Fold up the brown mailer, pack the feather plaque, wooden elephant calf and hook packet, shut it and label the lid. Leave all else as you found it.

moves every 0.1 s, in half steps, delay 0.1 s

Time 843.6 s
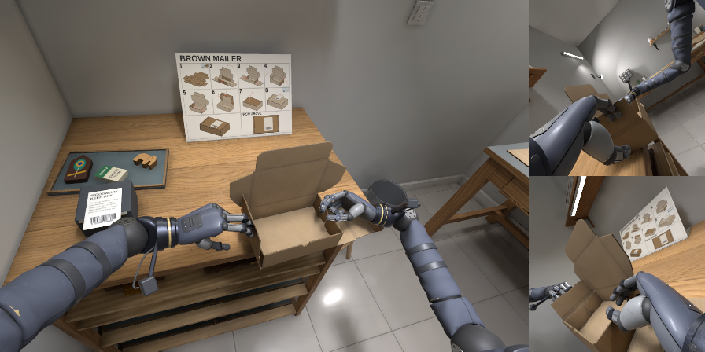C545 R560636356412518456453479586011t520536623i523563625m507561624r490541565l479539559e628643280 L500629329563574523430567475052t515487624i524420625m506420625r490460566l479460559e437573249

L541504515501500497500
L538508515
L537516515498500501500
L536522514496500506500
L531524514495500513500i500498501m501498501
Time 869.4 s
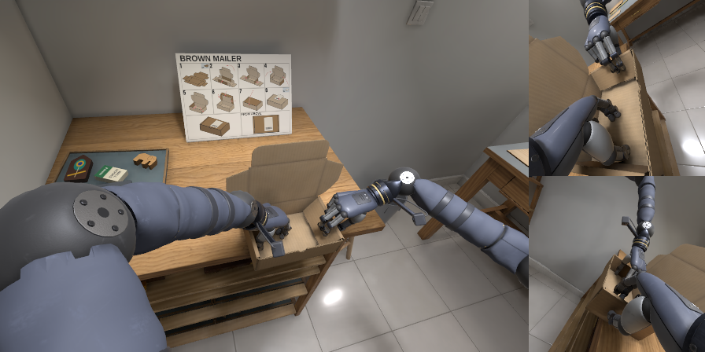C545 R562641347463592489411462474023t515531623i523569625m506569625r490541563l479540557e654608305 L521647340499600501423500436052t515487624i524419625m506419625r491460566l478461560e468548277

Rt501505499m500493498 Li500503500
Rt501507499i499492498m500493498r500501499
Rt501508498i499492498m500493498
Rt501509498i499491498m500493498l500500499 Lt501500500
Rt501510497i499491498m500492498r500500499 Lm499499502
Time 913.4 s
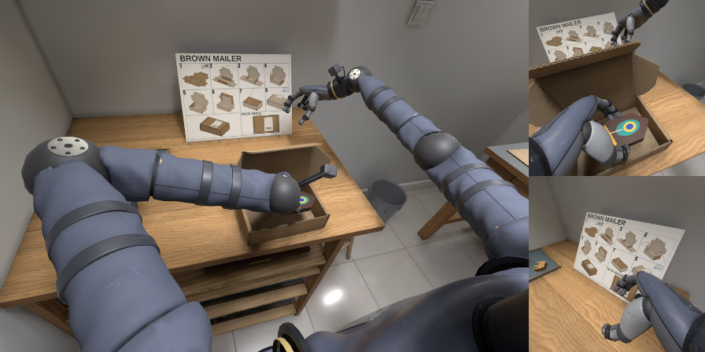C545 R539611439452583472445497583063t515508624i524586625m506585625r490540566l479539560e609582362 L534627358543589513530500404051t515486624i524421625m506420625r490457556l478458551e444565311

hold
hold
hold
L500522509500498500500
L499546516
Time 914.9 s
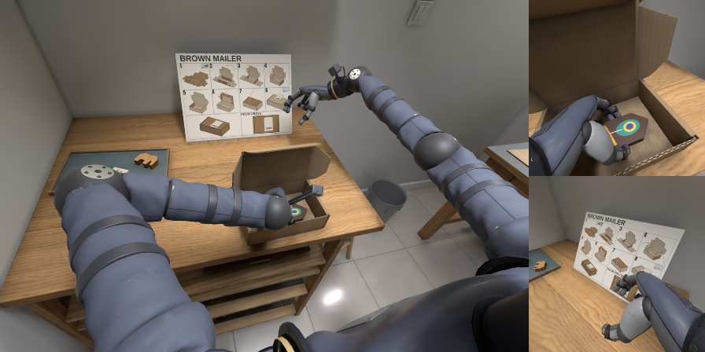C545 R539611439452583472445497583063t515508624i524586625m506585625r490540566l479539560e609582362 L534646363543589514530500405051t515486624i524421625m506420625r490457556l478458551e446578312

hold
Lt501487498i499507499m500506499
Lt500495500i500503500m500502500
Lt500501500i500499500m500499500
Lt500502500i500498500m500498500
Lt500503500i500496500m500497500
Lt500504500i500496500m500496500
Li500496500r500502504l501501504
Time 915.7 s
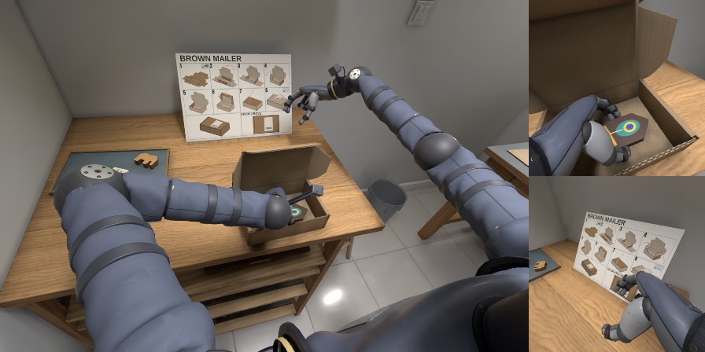C545 R539611439452583472445497583063t515508624i524586625m506585625r490540566l479539560e609582362 L534646363543589514530500405057t514490624i524417625m506418625r490457556l478458551e446578312

Lr500501504l500501503
Lt501501500m500499500r500502507l501502506
Ll500501503
Lr500501505l500500503
Lr500500502l500500502
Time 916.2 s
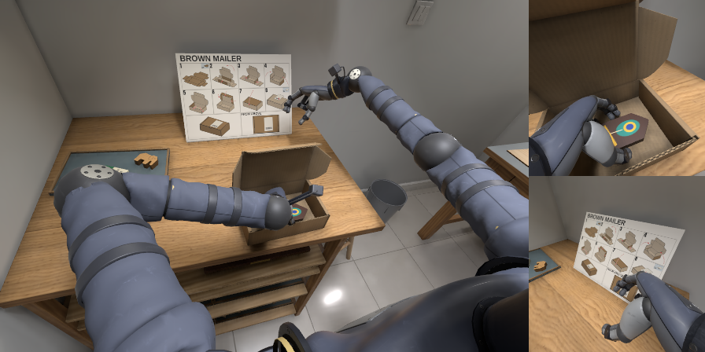C545 R539611439452583472445497583063t515508624i524586625m506585625r490540566l479539560e609582362 L534646363543589514530500405063t515492624i524414625m506415625r490460563l478461557e446578312

L499494498r500500502l501501502e501488502
L501468493l501500501e498472501
L503438487l501500501e492456497
Re502500499 L503426479l500500501e490452494
L500428473e491454491
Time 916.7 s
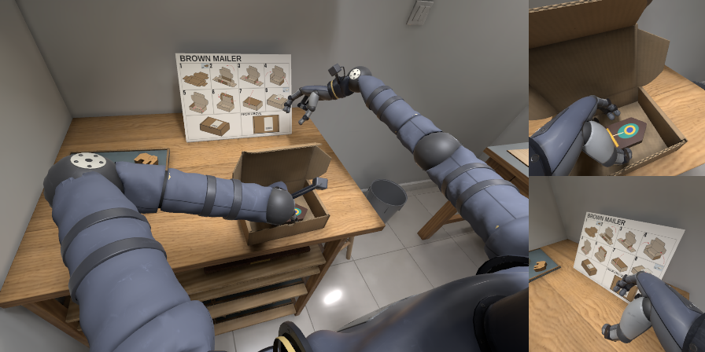C545 R539611439452583472445497583063t515508624i524586625m506585625r490540566l479539560e609582362 L534637361543589514531500405063t515492624i524414625m506415625r490460566l479461559e446573312

L491448473e484464486
L476468474
L445482460
L414488449e421492412
L394492448e417490387
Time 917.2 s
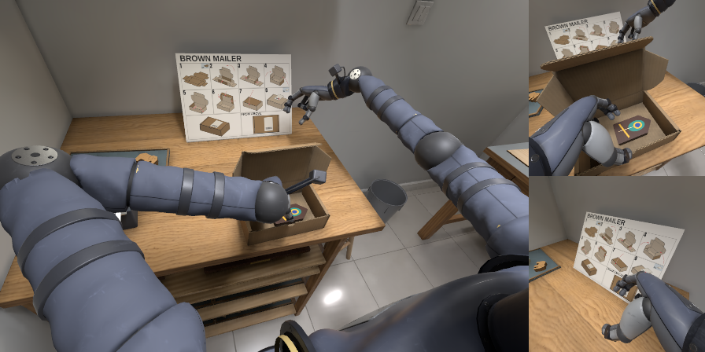C545 R539611440452583471445497583063t515508624i524586625m506585625r490540566l479539560e609582362 L522626350543589514531500405063t515492624i524414625m506415625r490460566l478461559e433564299

L387496451e421494367
L388500459e432498357
L393502468
L403500485499502503500
L419498502500504504500
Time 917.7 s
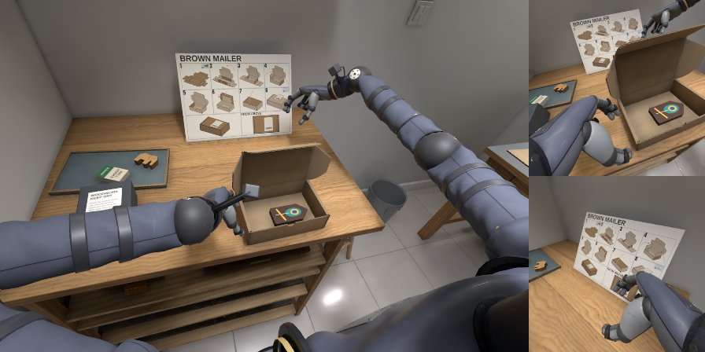C545 R539611439452583472445497583063t515508624i524586625m506585625r490540566l479539560e609581362 L493626340543589514530500405063t515492624i524414625m506415625r490460566l478461559e417564262

L427496525500508509500
L432494543500510513500
L427492565501514515500e504474512
L423490583500518518500
L420490591502520521500
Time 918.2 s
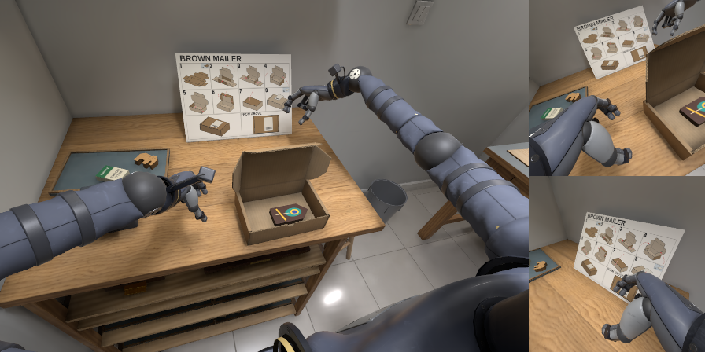C545 R539611439452583472445497583063t515508624i524586625m506585625r490540566l479539560e609581362 L474624351535593510520503402063t515492624i524414625m506415625r490460566l478461559e416562257

L421492593501520524500
L421492593502522526500
L421494593503526528500
L418498592502528530500
L418500592503528532500e529506573
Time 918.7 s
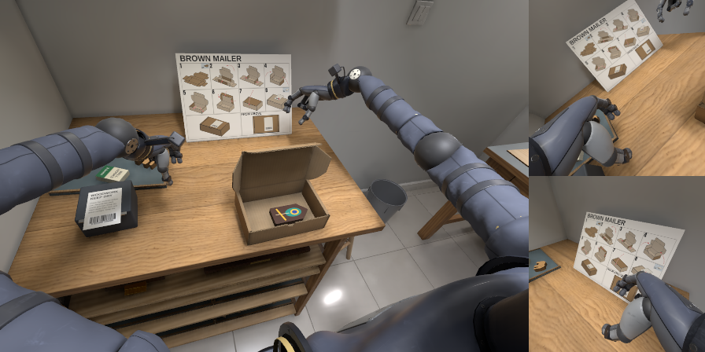C545 R539611439452583472445497584063t515508624i524586625m506585625r490540566l479539560e609581362 L451622377514599505497505400063t515492624i524414625m506415625r490460566l478461559e421556273

L420500591503528532500
L422500590503528532500
L428502580502526530500
L435502572503524528500
L450502556502518521500
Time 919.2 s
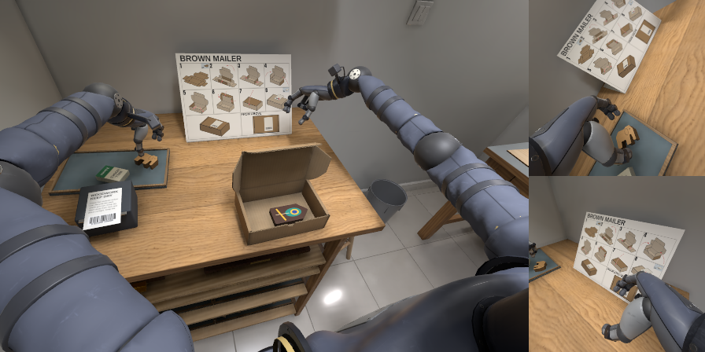C545 R539611439452583472445497584063t515508624i524586625m506585625r490540566l479539560e609582362 L429622401487599506470502405063t515492624i524414625m506415625r490460566l478461559e431563295

L473502527501510511500
hold
hold
hold
hold
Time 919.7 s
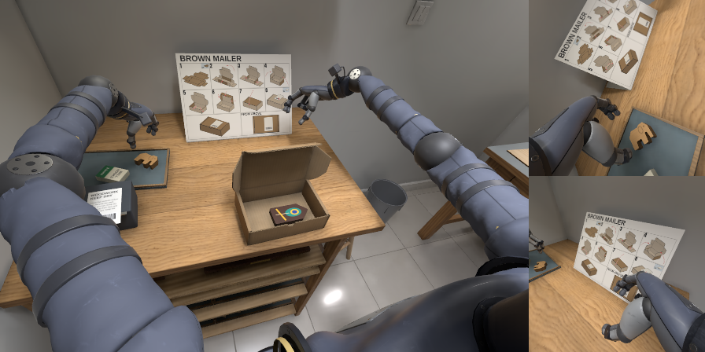C545 R539611439452583472445497583063t515508624i524586625m506585625r490540566l479539560e609582362 L423622406481598508464500407063t515492624i524414625m506415625r490460566l478461559e437567304

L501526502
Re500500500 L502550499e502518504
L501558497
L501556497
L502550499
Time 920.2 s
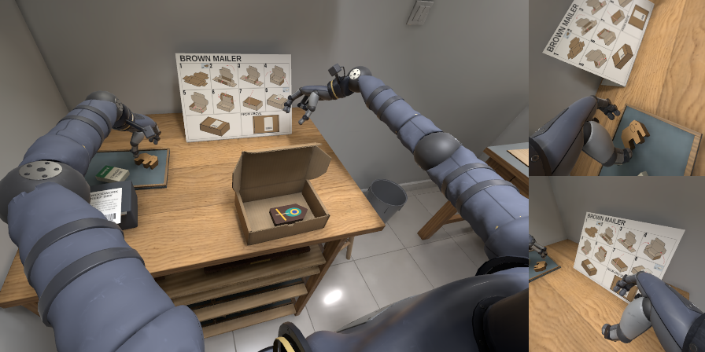C545 R539611439452583472445497583063t515508624i524586625m506585625r490540566l479539560e609582362 L424634406481598507464500407063t515492624i524414625m506415625r490460566l478461559e438572305

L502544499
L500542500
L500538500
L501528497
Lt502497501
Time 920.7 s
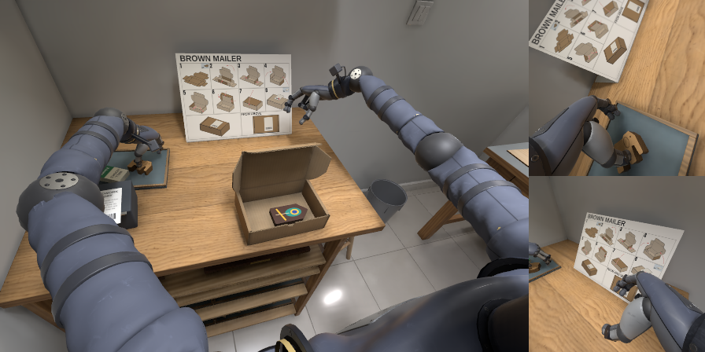C545 R540610439452583472445496583063t515508624i524586625m506585625r490540566l479539560e609581362 L424641406480598507464500407064t512494624i524414625m506415625r490460566l478461560e440577306

Lt504497501
Lt505497501
L494522496t506496501
L494504496t506496501
L495480498t507496501
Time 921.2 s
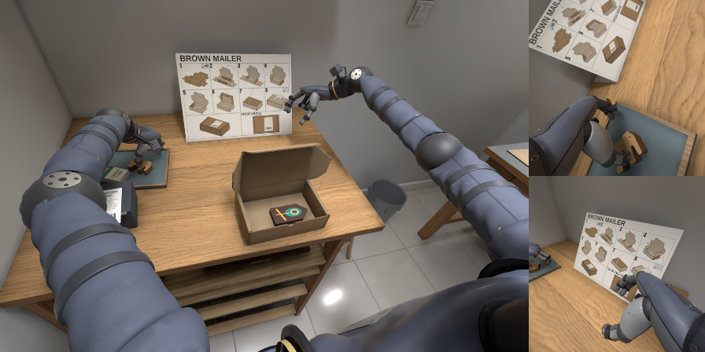C545 R540611439452583472445497583063t515508624i524586625m506585625r490540566l479539560e609582362 L424641406480598506464499407063t512493624i524414625m506415625r490460566l478461560e440577307

L498448501504500498500e485464487
L500426500t501500500
L501448497t497501499
Lt497502499
hold
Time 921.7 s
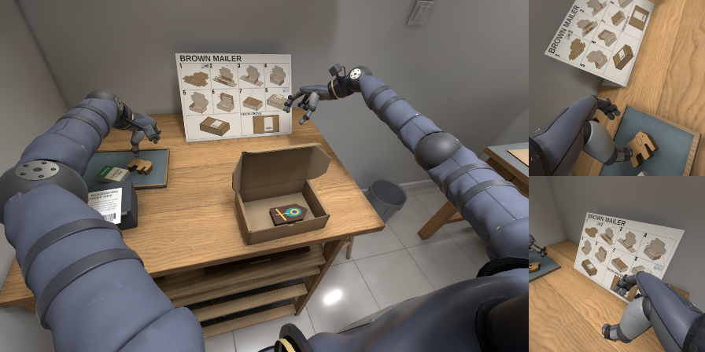C545 R539611439452583472445497583063t515508624i524586625m506585625r490540566l479539560e609581362 L424630405480598508464500407061t517491624i524414625m506415625r490460566l478461560e437570304

Lt499501500
hold
hold
L504496498
hold
